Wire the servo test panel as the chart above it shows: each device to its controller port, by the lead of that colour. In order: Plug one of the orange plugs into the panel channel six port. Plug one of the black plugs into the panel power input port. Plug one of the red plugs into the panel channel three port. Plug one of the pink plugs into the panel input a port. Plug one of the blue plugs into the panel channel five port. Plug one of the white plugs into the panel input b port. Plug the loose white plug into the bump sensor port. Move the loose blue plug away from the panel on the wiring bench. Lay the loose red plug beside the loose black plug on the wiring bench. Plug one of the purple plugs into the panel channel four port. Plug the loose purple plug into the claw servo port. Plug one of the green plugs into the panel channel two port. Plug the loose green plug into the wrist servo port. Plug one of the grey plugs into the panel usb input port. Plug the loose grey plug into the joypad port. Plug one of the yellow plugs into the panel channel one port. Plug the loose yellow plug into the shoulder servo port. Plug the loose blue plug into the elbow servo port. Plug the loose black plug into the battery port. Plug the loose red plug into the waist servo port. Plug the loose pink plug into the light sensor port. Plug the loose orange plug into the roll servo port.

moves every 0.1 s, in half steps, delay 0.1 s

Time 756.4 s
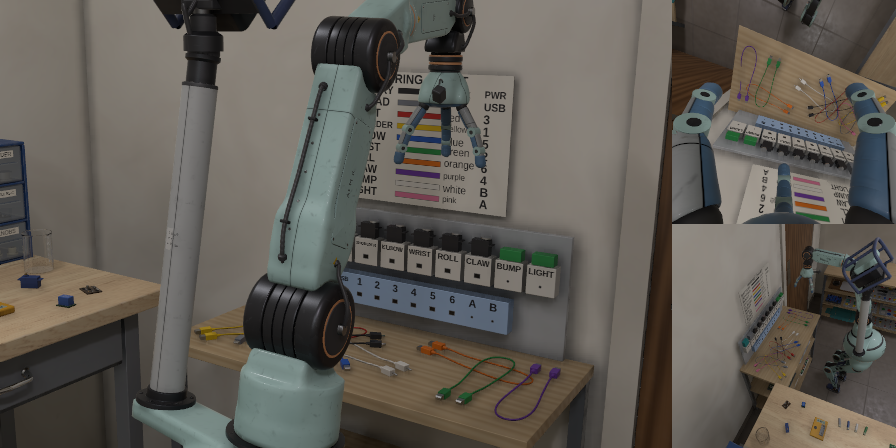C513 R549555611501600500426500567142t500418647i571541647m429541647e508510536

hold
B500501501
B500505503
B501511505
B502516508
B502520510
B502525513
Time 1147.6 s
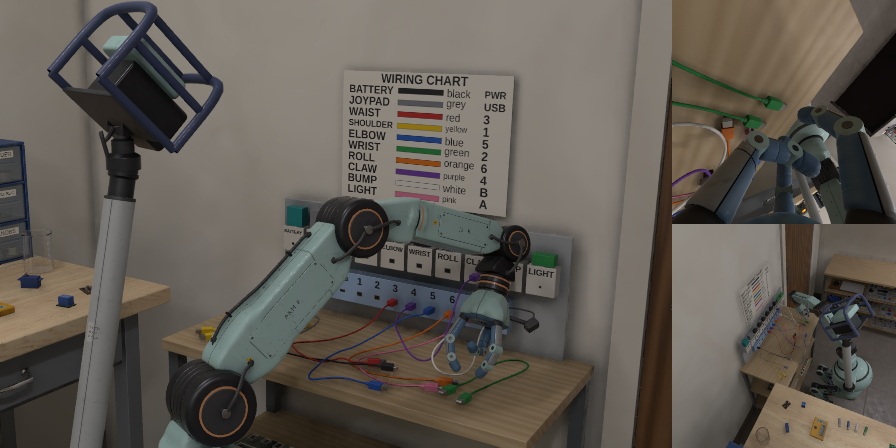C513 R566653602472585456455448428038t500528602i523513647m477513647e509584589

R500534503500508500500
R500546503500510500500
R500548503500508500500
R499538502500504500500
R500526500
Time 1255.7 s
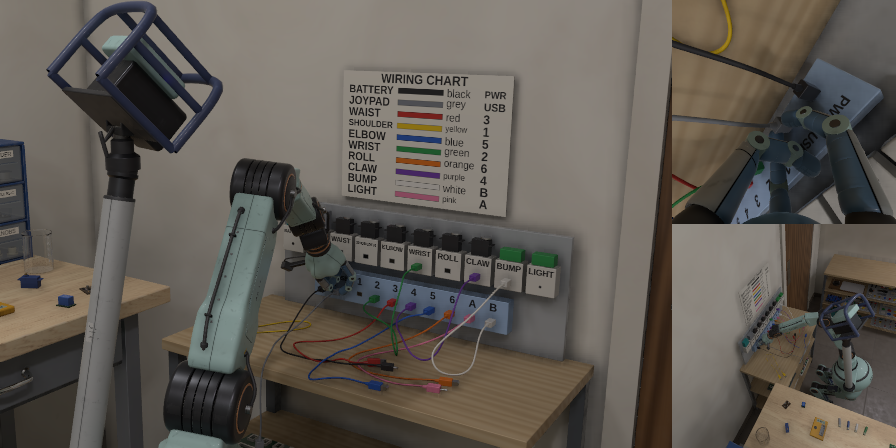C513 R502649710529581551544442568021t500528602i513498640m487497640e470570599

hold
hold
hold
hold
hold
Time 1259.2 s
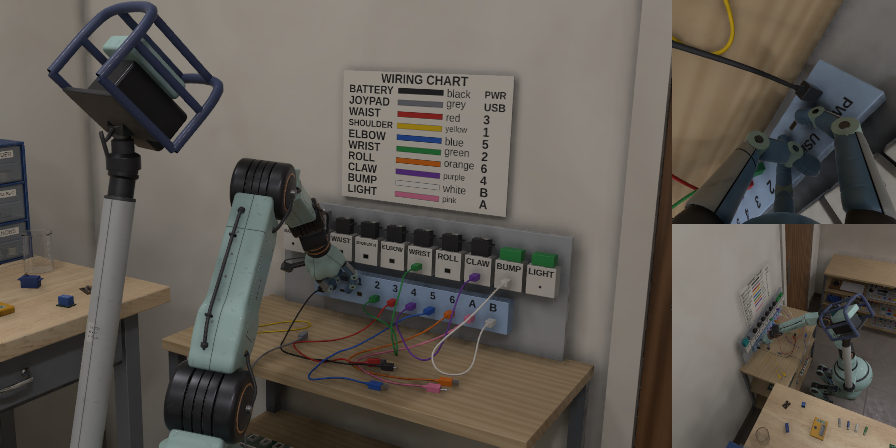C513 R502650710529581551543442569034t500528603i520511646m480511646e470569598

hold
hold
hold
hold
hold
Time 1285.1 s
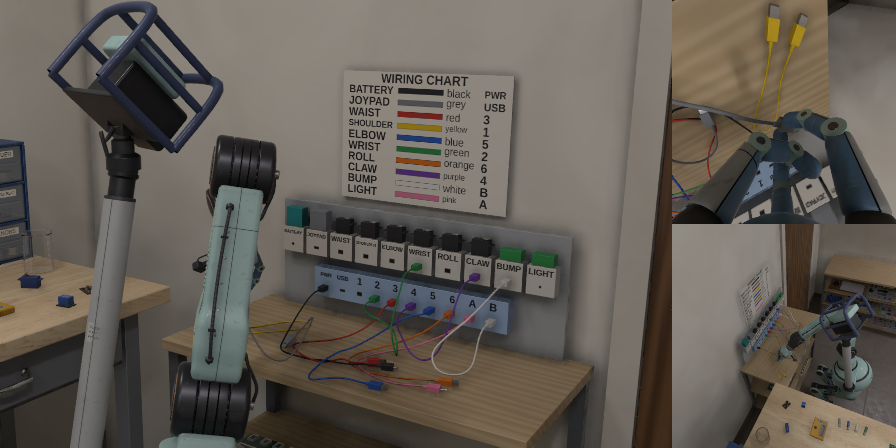C513 R450642683510587549496451587018t500528601i511501643m488502644e462558576

R512544563500526479500
R513546564498526477500
R513544561497524479500
R513542556497520482500
R515538544498514487500
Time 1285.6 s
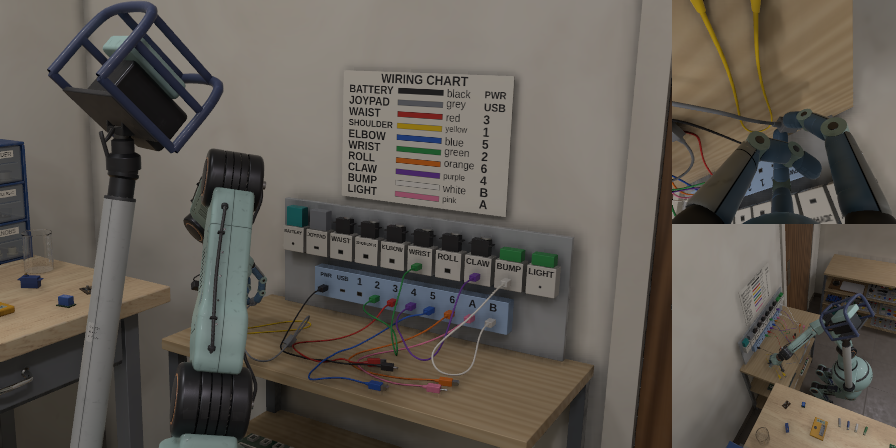C513 R453654700537583542506453588018t500528601i511501643m488502644e454569601

R514534533498510493500
R513528522
R510524516
R508518512501500498500
R505512507
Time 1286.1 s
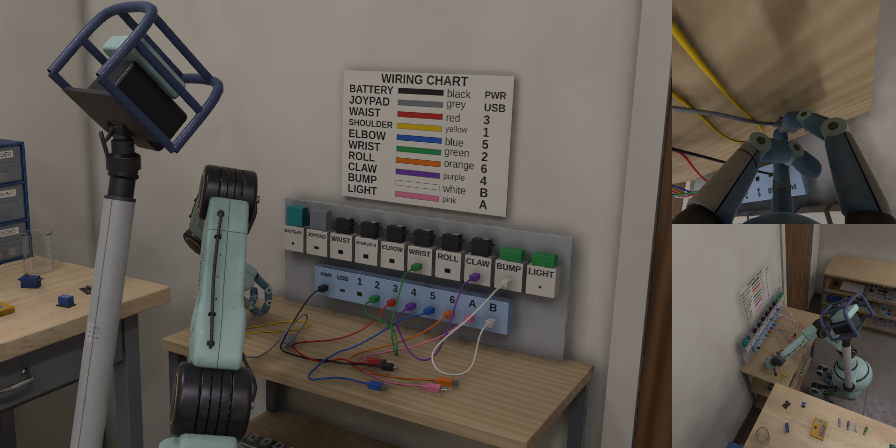C513 R456662707543582538510454588018t500528601i511501643m488502644e452574608

R503506503
hold
hold
hold
R501498498494498492500
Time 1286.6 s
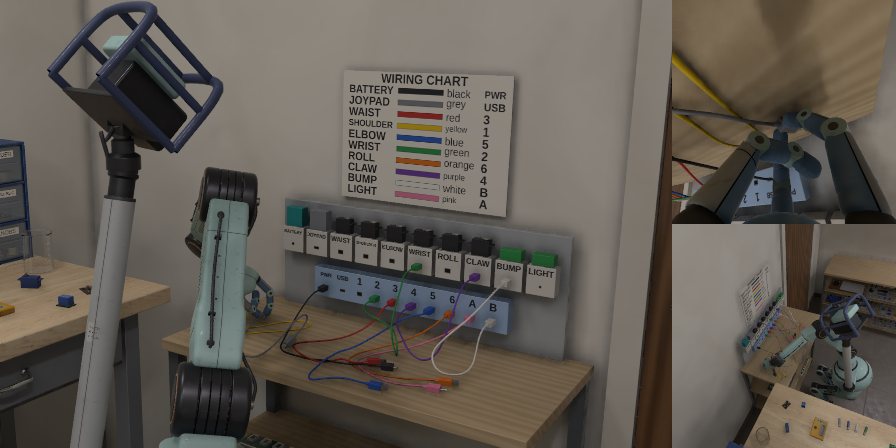C513 R457664708544581538509453588018t500528601i511501643m488502644e452575609

R504498498489496482500
R504500498486494477500
R504500495482494472500
R504500495484496473500
R503500497489496480500
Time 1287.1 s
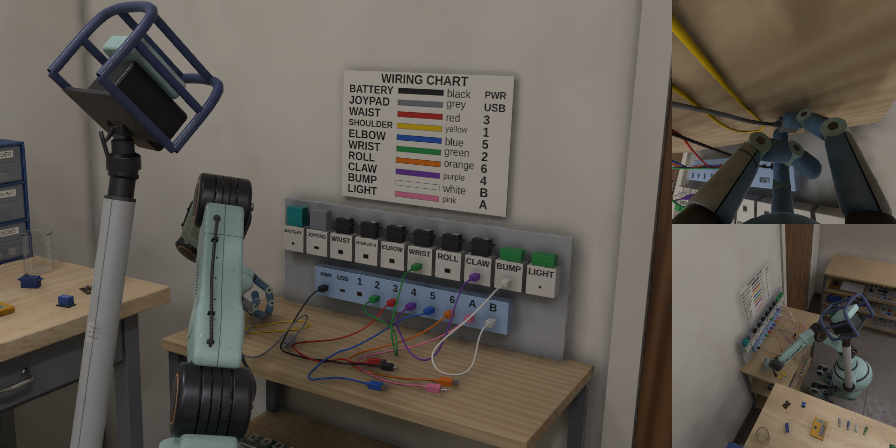C513 R459663707559575530496465594018t500528601i511501643m488502644e448580614

R503500497495498488500
R501500498498500496500
R500500500
hold
Rt500500502i500503498m500502498
Ri508505499m492505499
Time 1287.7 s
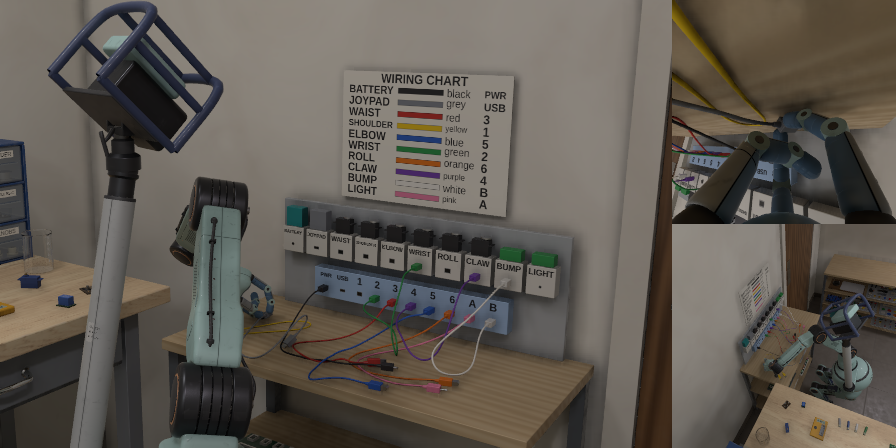C513 R459663707563572529494468594018t500528601i511501643m488502644e447581615

Rt500500499
Ri508504498m492504498
Ri510506500m492505500
Ri505505503m497504503
Rt500500501i500504504m500503504
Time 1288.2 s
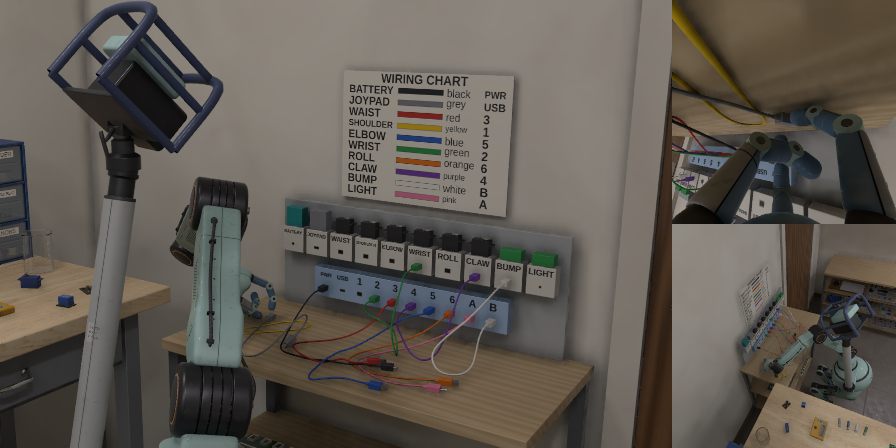C513 R459663707563572529494468594034t500528600i522508641m478508642e447581615

Ri496501503m503502503
Rt500500502i495500503m503501502
Ri498500502
hold
hold
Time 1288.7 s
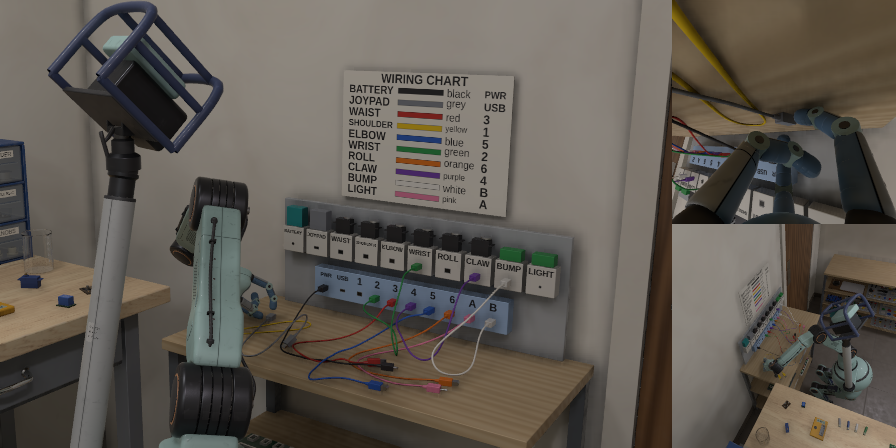C513 R459663707563572529494468594033t500528602i519511646m480511646e447581615

R500490500
R500480500
R500474500502500507500
R501476498507500517500
R503480497511500528500
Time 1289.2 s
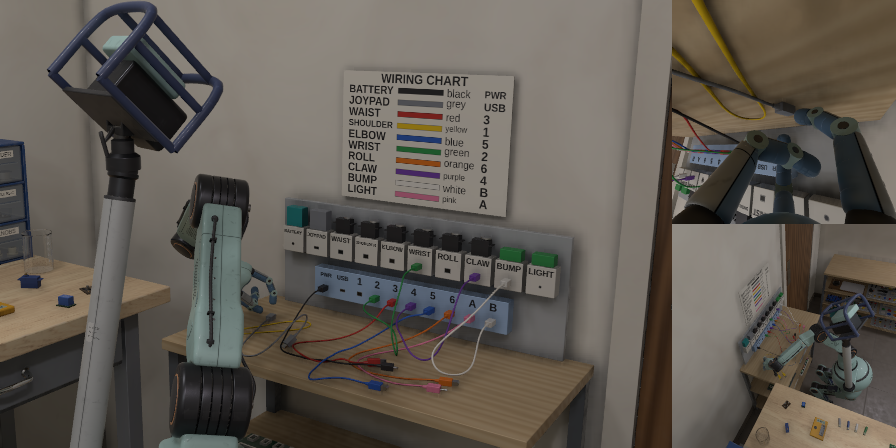C513 R459658707558575531496465594033t500528602i520511646m480511646e449578612

R503484497514500536500
R503486497517500538500
R503488497519500540500
R503490497519500540500
R503490497519500540500
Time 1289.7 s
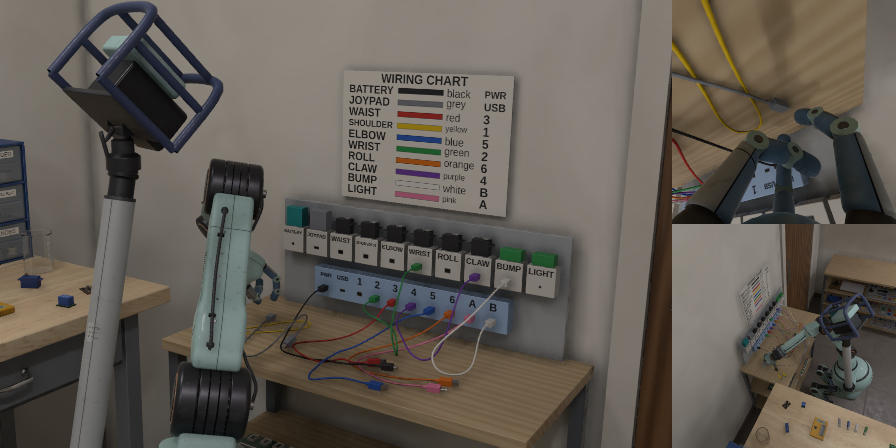C513 R459655706530585543511452587033t500528602i520511646m480511646e457569601

R503490497517500533500
R503492497512502523500
R501496498505502515500
R500500500502500507500
hold
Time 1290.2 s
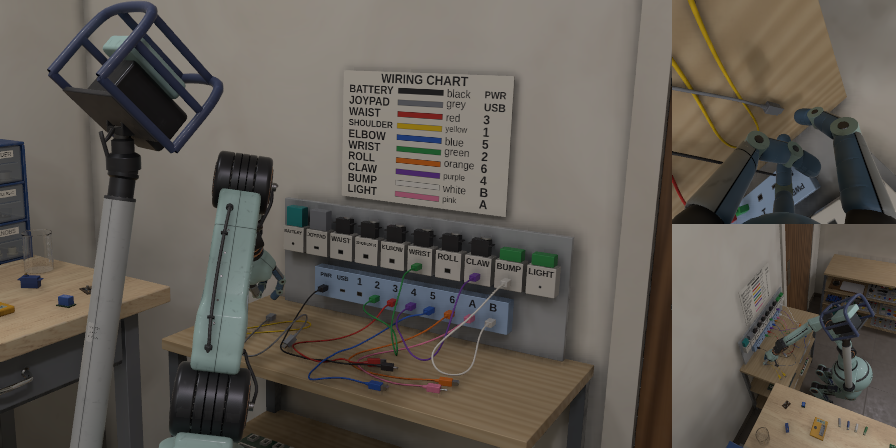C513 R459653706513585551521448583033t500528602i520511646m480511646e461566595

hold
hold
hold
Ri503502500m497502500
hold
Ri503502500
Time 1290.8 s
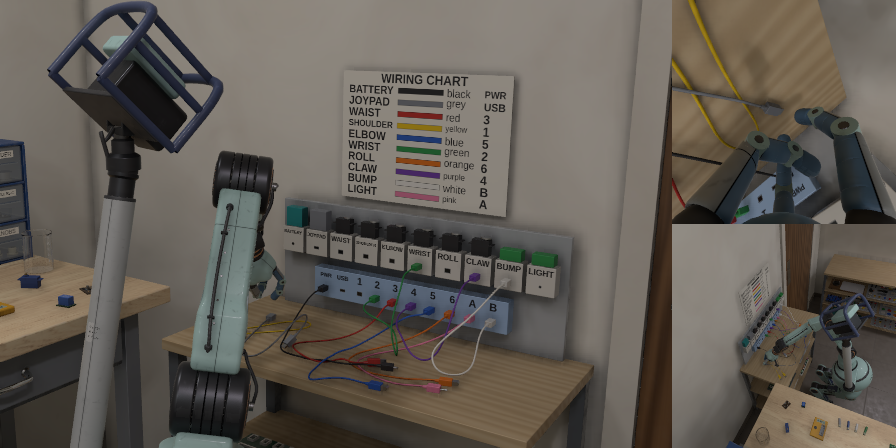C513 R459654706513585551521448583036t500528602i521512646m478512646e461566595

hold
hold
hold
hold
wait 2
R506516500
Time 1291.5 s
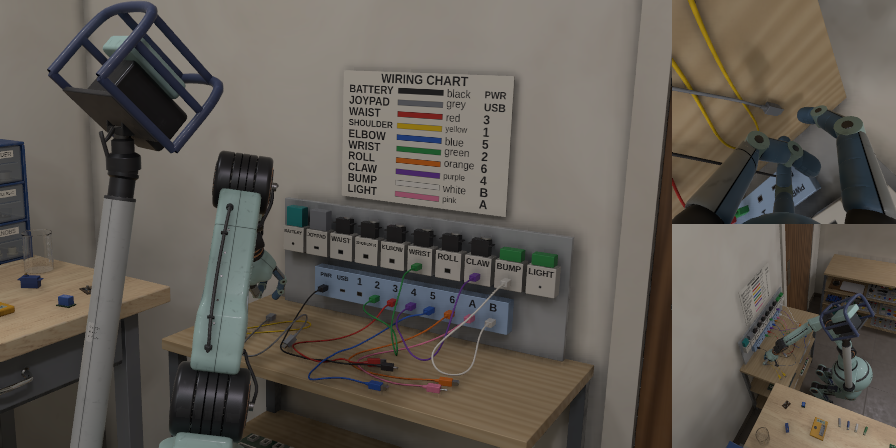C513 R459654706513585551521448583038t500528602i523513647m477513646e461566595

R514532499500502500500
R515544497
R514546496500502500500
R510538498
R503526500
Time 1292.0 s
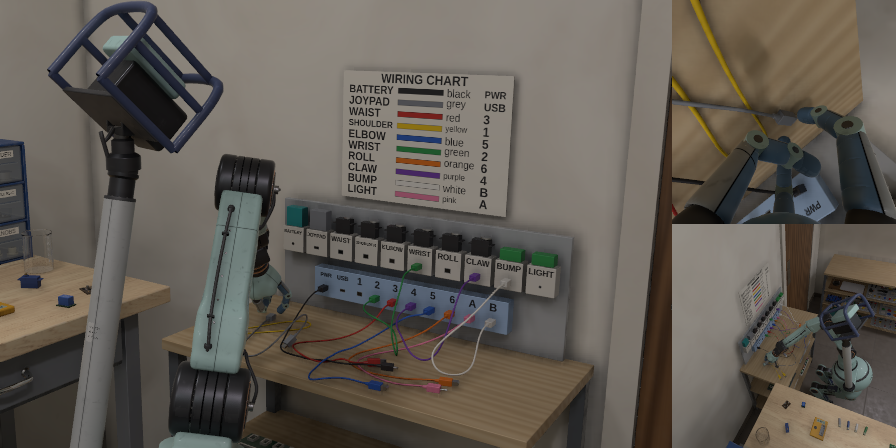C513 R462664705514585550522448582038t500528602i523513647m477513646e462568599

R500514500
R500506500
hold
hold
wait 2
Ri491495500m509495500
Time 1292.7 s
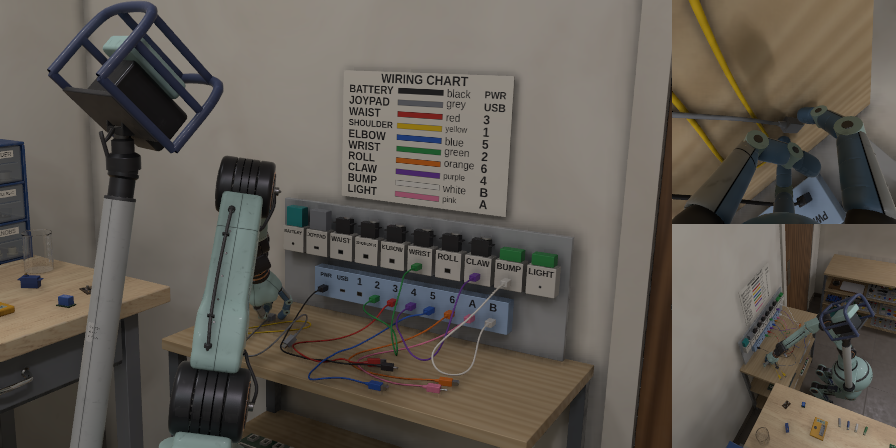C513 R462666706514585550522448582038t500528602i523513647m477513646e462569600

Ri485492495m514492495
Ri483490492m517490492
Ri483491490m517490490
Ri483492490m517492490
Ri482495489m518495489
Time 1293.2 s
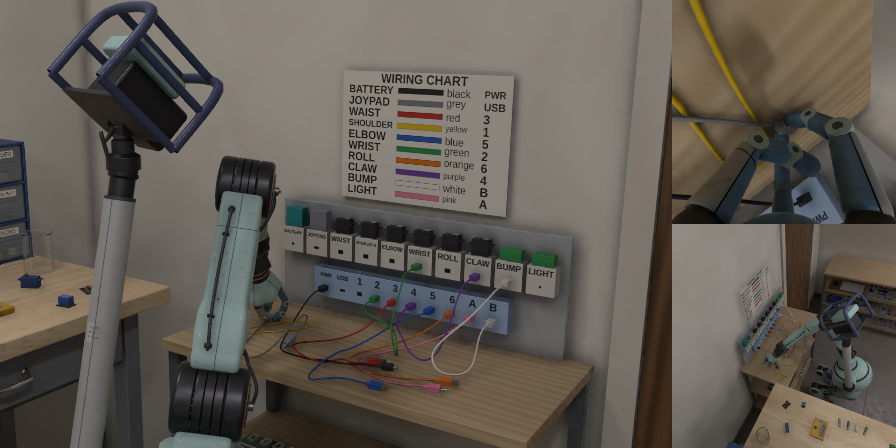C513 R462666706514585550522448582021t500528602i513503643m487503643e462569600

Ri481498489m519498489
Ri481499490m519499490
hold
hold
R500490500
R500476500
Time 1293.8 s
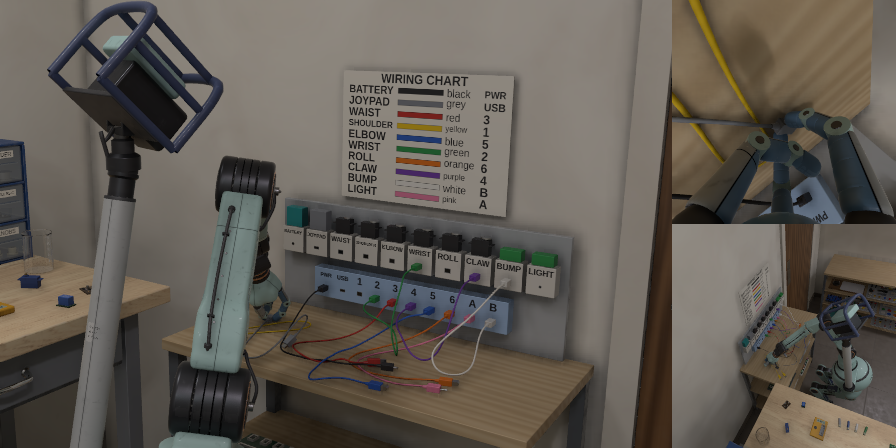C513 R462666705514585550522448582021t500528602i513502642m487503642e462569599

R502458501
R504444501500502500500
R516432500500506500500
R528424501500508500500
R544418498500512500500
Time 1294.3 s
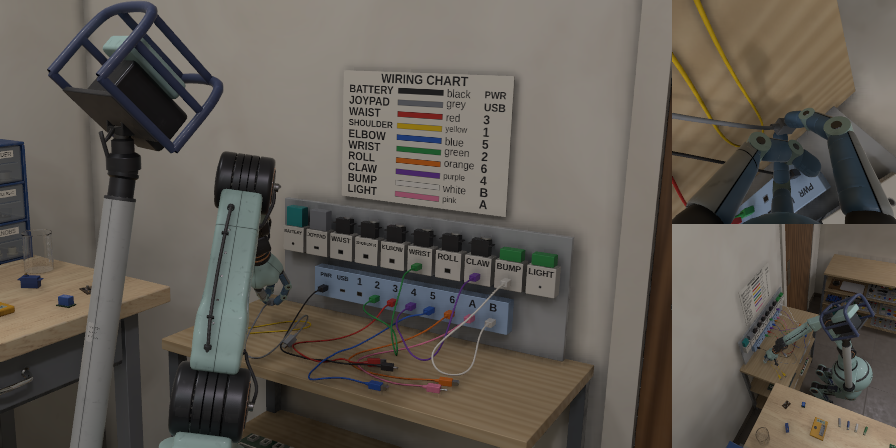C513 R465651706515585550525448581021t500528602i513502642m487503642e462565594

R555414497500516500500
R564418497500518500500
R565428495500518500500
R569448488498516499500
R574466479497514500500
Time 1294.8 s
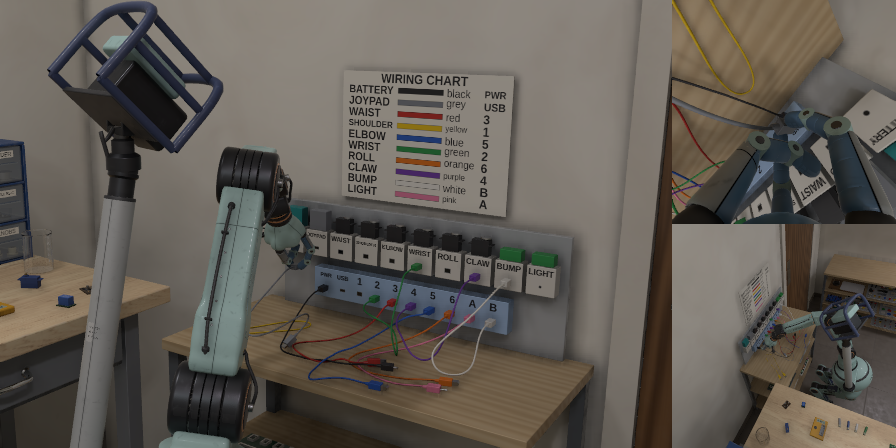C513 R481630704522585547537448577021t500528602i513502642m487503642e465563589

R576482473497514500500
R574498472498512499500
R562520477498510499500
R547540485
R533560492
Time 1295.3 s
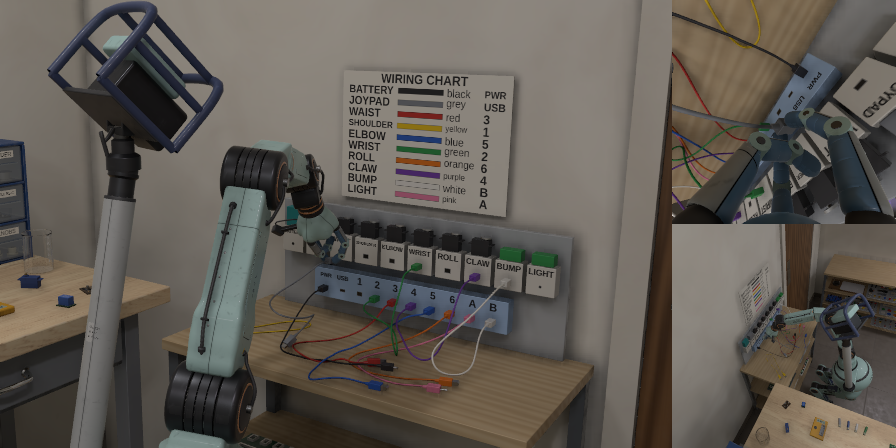C513 R500630698527586543545449573021t500528602i513502642m487503642e468563587

R524568497498502499500
R517562504
R515552510
R511534509
R506518508
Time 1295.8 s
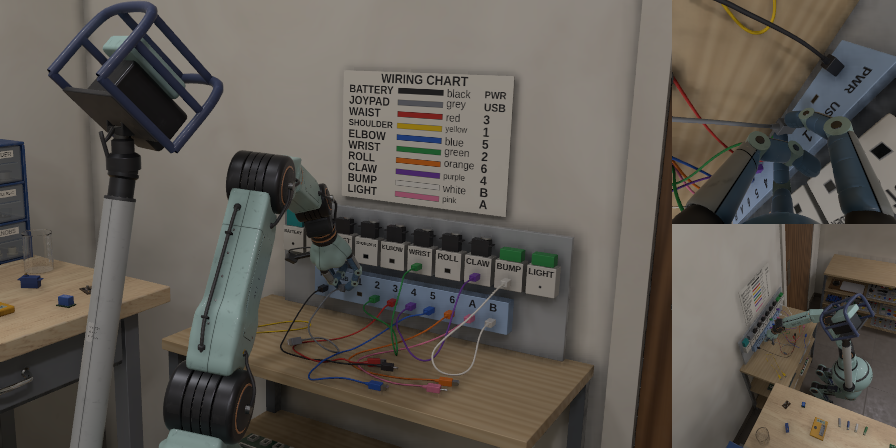C513 R506646699527586542546450573021t500528602i513502642m487503642e470566592

hold
R502500501
R500500500
hold
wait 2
R493504508503500500500
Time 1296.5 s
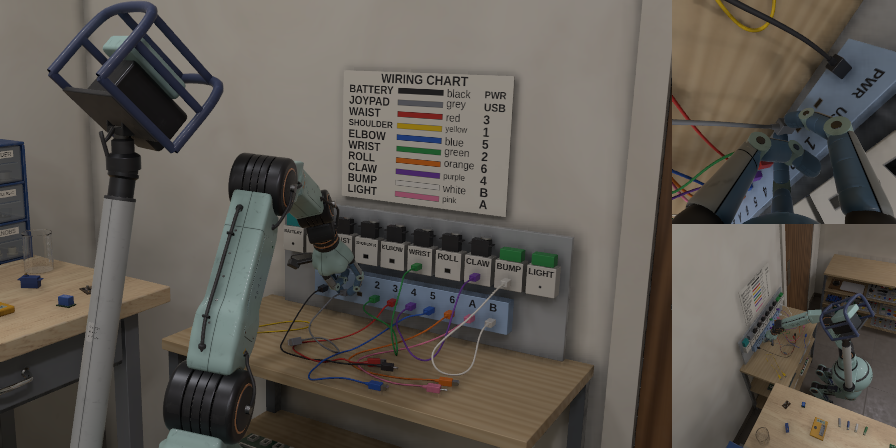C513 R506647700528586542545450573021t500528602i513502642m487503642e470566593

R488508516507500498500
R483510520508500497500
R480510523508502494500
R480510523508502494500
R483510523508500497500
